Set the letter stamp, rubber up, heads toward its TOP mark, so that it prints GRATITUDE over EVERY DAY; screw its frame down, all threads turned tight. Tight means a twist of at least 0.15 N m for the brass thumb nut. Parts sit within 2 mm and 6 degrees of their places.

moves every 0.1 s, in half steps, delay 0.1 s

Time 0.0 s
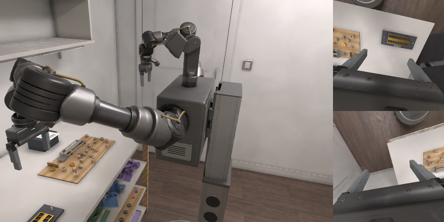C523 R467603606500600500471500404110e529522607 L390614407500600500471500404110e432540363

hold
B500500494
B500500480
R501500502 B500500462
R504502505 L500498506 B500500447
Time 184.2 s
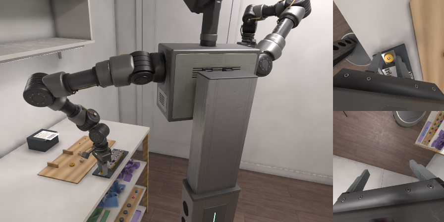C523 R617563594500600500405500470110e652481543 L427678472500600500428500569030e383566448

L499500498500382500500
L500500500500380500500
L500498500500382500500e500498503
L500500500500392500485
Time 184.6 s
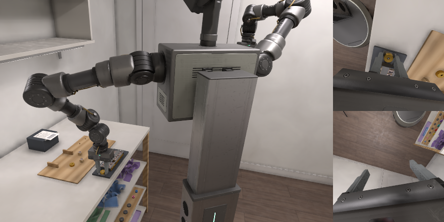C523 R617562594500600500405500470110e652481543 L426678472500600500400500497030e383567447

L500500500500442500500
L500500500500504500500
L500500500500564500500
L500500500500600500500
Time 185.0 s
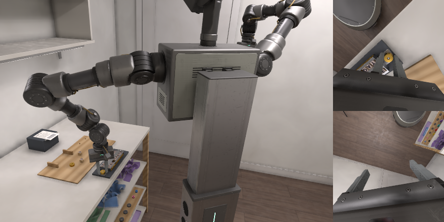C523 R617563594500600500405500470110e652481543 L426678472500600500404500471024e383566448

L500500500500616500500
L500500500500622500500
L500500500500620500500e498496507
L500500500500612500515
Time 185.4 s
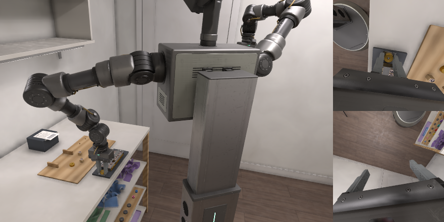C523 R617563594500600500405500470110e652481543 L426678472500600500412500548024e383566448

L500500500500558500505
L500500500500496500500
L500500500500436500500
L502500499500400500500
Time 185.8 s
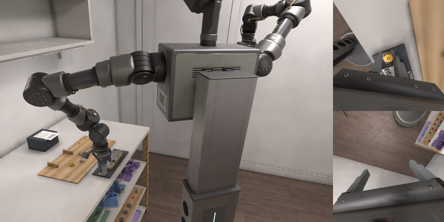C523 R617563594500600500405500470110e652481543 L426678472500600500428500570029e383566448

L500498500500382500500
L500498500500378500500
L500500500500378500500
L500500500499390498486
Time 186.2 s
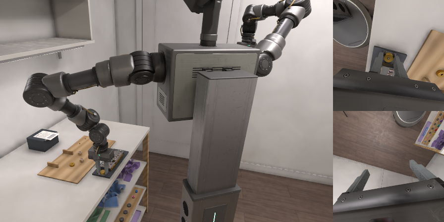C523 R617563594500600500405500470110e652481543 L426678472500600500400500497029e383567447

L502500499499442498500
L500500500500504500500
L500500500500564500500e498496507
L500500500500602500500
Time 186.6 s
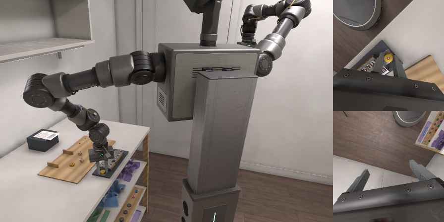C523 R617563594500600500405500470110e652481543 L426678472500600500404500470024e383566447

L500500500500618500500
L500500500500620500500
L500500500500620500500
L500500500500610500515
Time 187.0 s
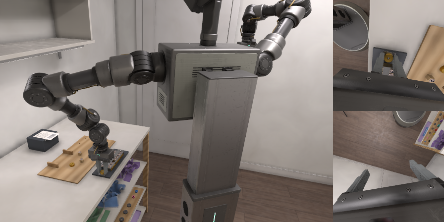C523 R617563594500600500405500470110e653481543 L426678472500600500412500548024e383566448

L500500500500558500506
L500500500500496500500
L500500500500436500500e498498504
L500500500500400500500
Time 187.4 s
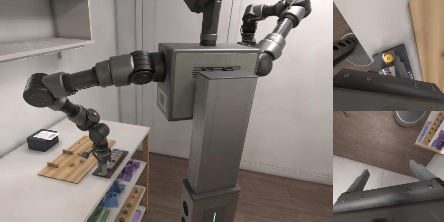C523 R617563594500600500405500470110e653481543 L426678472500600500428500570030e383566448

L501500502500384500500
L502500499500382500500
L500500497500380500500
L500500500500388500485
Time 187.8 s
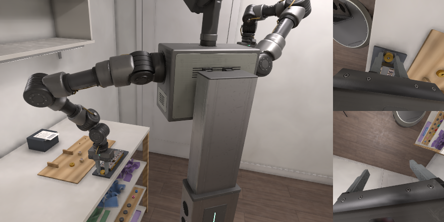C523 R617563594500600500405500470110e652481543 L427678472500600500400500498030e383567447

L500500500500442500500
L500500500500504500500
L500500500500564500500e497496503
L500498500500600500500
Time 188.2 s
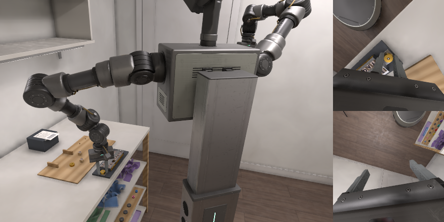C523 R617563594500600500405500470110e652481543 L426678472500600500404500471024e383567447

L500498500500616500500
L500498500500620500500
L501498502500620500500
L501498502500610500514e498496507
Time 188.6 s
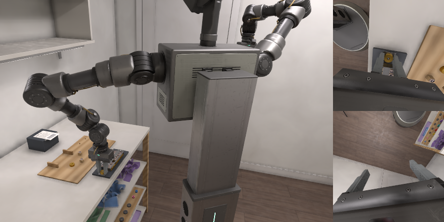C523 R617562594500600500405500470110e652481543 L426678472500600500412500548024e383567447

L501498502500558500506
L501498502500496500500
L502498499500436500500
L500500497500400500500
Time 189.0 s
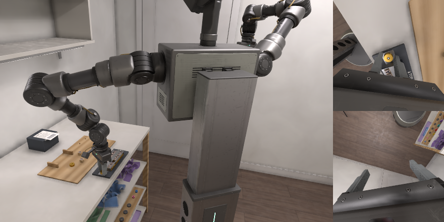C523 R617563594500600500405500470110e652481543 L427678472500600500428500570030e383566448

L499500498500382500500
L500500500500380500500
L500500500500382500500
L500500500500392500485
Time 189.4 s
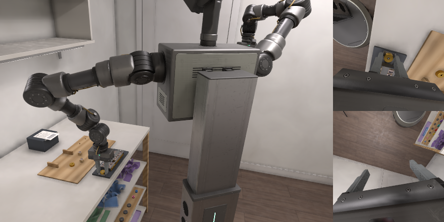C523 R617562594500600500405500470110e652481543 L426678472500600500400500497030e383567447

L500500500500442500500
L500500500500504500500e497496503
L500500500502564499500e500496506
L500500500500600500500
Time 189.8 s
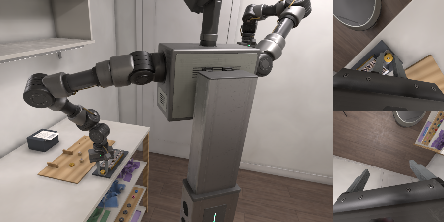C523 R617563594500600500405500470110e652481543 L426678472500600500404500471024e383566448

L500500500500616500500
L500500500500620500500
L500500500500620500500
L500500500500612500500
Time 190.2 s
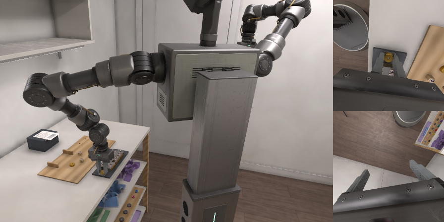C523 R617562594500600500405500470110e652481543 L426678472500600500412500548024e383566448

L500500500500574500500
hold
L502500499500506500500
hold
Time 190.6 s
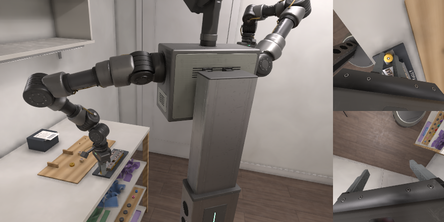C523 R617563594500600500405500470110e652481543 L426678472500600500440500580024e383566447

hold
L502500499500484500515
L502500499500464500505
L502500499500430500500e500498506
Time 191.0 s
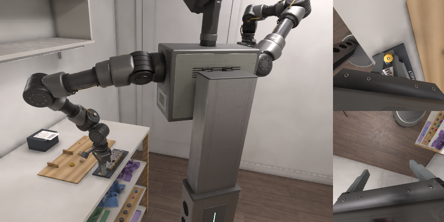C523 R617563594500600500405500470110e652481543 L426678471500600500432500573029e383566447

L501500502500400500500
L500500503500382500500
L500500500500378500500
L499500498500380500500
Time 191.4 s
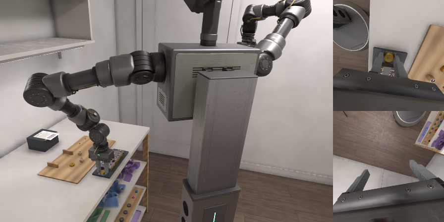C523 R617563594500600500405500470110e653481543 L427678472500600500400500508029e383566448

L500500500500390500486
L500500500500442500500
L500500500500504500500
L500500500500564500500
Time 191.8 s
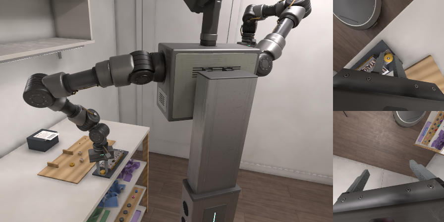C523 R617563594500600500405500470110e653481543 L426678472500600500406500466024e383567447

L500500500500600500500e498496507
L500500500500618500500
L500500500500620500500
L500500500500620500500
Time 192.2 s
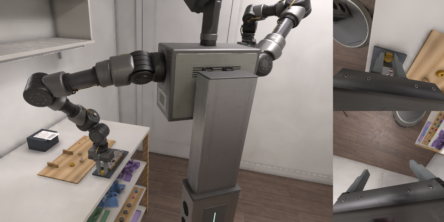C523 R617563594500600500405500470110e653481543 L426678472500600500408500539024e383566448

L500500500500610500514
L502500499500560500506
L502500499500496500500
L500498500500436500500
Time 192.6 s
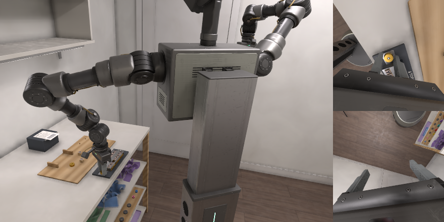C523 R617563594500600500405500470110e653481543 L427678471500600500432500573030e383566448

L498498501500400500500
L500500500500384500500e498498504
L502502499500382500500
L501500502500380500500
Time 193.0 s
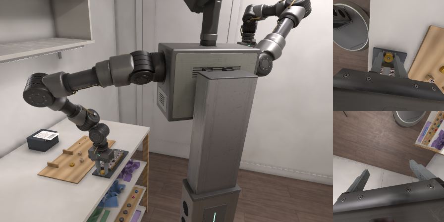C523 R617563594500600500405500470110e653481543 L426678472500600500400500509030e383566448

L500500500500388500485
L499500498500440500500
L500500500500504500500
L500498500500564500500
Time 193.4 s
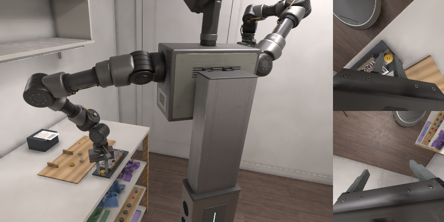C523 R617563594500600500405500470110e652481543 L426678472500600500406500465024e383567448

L500498500500602500500
L500498500500618500500
L500498500500622500500
L500498500500620500500e498496507
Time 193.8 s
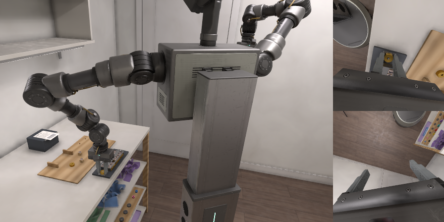C523 R617562594500600500405500470110e652481543 L426678472500600500408500539024e383567447

L500498500500612500500
L500498500500574500500
hold
L502498499500506500500
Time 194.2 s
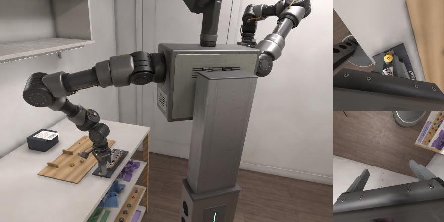C523 R617562594500600500405500470110e652481543 L426678472500600500440500580024e383566448

hold
hold
L502498499500484500514
L502498499500464500505
L500498500500428500500
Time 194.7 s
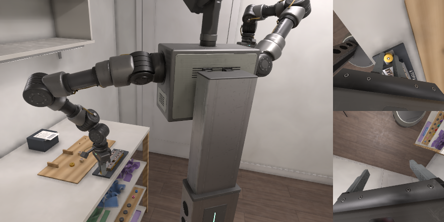C523 R617562594500600500405500470110e652481543 L426678472500600500435500576032e383566448

L501500502500400500500
L501500502500384500500
L500500500499390498486
L498500501500440500500
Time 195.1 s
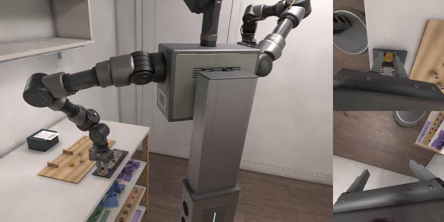C523 R617563594500600500405500470110e652481543 L426678472500600500402499519024e383567447

L500500500500504500500
L500500500500564500500
L500500500500600500500e498496507
L500500500500618500500
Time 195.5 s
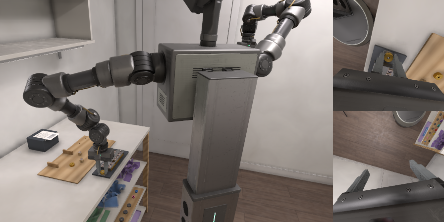C523 R617563594500600500405500470110e652481543 L426678472500600500404500529024e383566448

L500500500500614500500
L500500500500576500500
hold
hold
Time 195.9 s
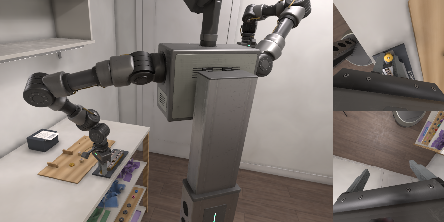C523 R617563594500600500405500470110e652481543 L426678472500600500440500580024e383566448

L500500500500502500500
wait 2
L500500500500500500515
L500500500500500500507
hold
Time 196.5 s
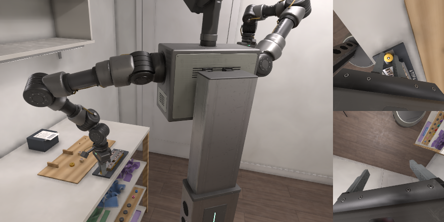C523 R617563594500600500405500470110e652481543 L426678472500600500440500580026e383566448

hold
L500484500
L500456500
L485444504500514500500
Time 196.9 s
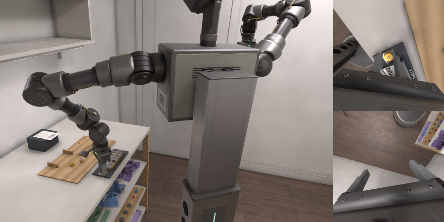C523 R617563594500600500405500470110e652481543 L426674472500600500440500580030e382564447

L455454512500536500500
L423472523500562500505
L398486531500584500500
L385494537500600500500
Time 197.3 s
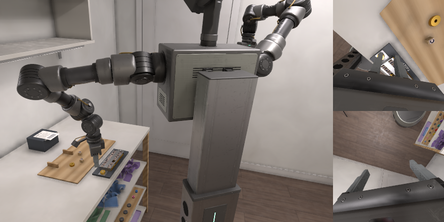C523 R617563594500600500405500470110e652481543 L413668476500600500475500597036e382556441

L380500538500606500500
L386504536500602500500
L393510535501594502500
L415518527501574502500
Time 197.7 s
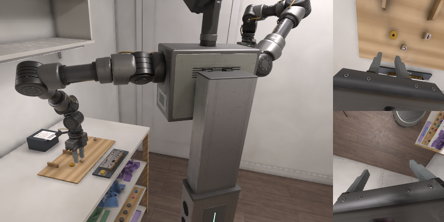C523 R617563594500600500405500470110e652481543 L391668483501600500542500591035e382554441

L445526518500548503500
L475526508498524501500
hold
hold
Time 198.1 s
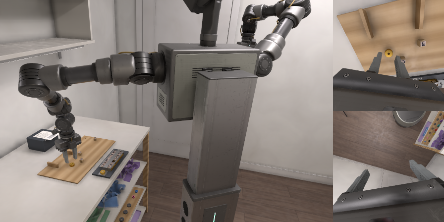C523 R617563594500600500405500470110e652481543 L383673486501600499562500578035e381557445

hold
L500500500
L500504500
L501516502
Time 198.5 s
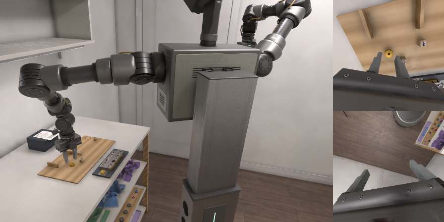C523 R617563594500600500405500470110e652481543 L383673486500600499562500579035e381557445

L503528500e499508517
L503530500
L501522502
L502514499
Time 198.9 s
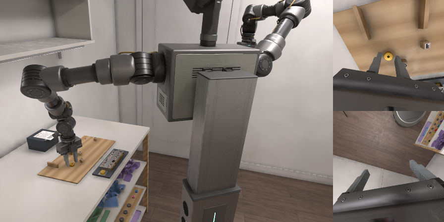C523 R617563594500600500405500470110e652481543 L384678486500600499562500579035e381559448

L502506499501500502480
hold
hold
L500500500
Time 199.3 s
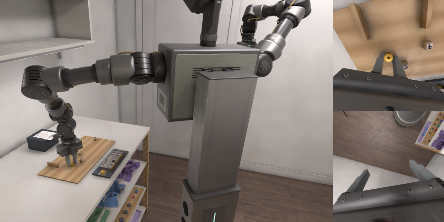C523 R617562594500600500405500470110e652481543 L384679486500600500562500579024e381560448

L500496500
L500470500
L503446503
L523440515500506500500
L551452533499512498500
